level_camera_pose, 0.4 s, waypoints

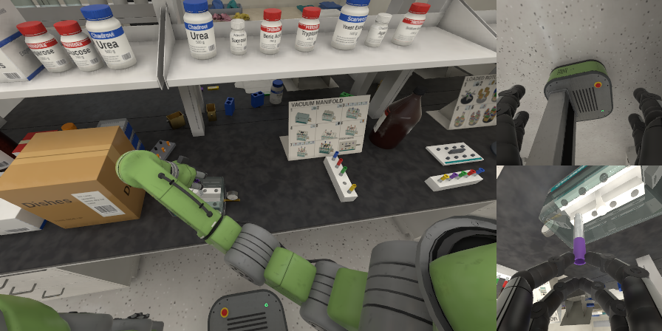R -171 538 376, 26 83 49, -88 -1 48, 10, tips 18 -12 146, 18 14 146, -18 5 147, -18 -6 147. L -438 991 -71, 29 96 -3, 12 0 99, 126, tips 18 74 147, 18 -74 147, -18 -74 147, -18 74 147. Base. Head -8 51. Camera 1685, 0 78 62, 100 0 0
R457635344526583549412499548010t500500500i500500500m500500500r500500500 L390748232529596497512500599126t500500500i500500500m500500500r500500500 B500500500 E500500

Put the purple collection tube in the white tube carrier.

R465637359526583549412499548000t500510496i500484494m500482491r500517492
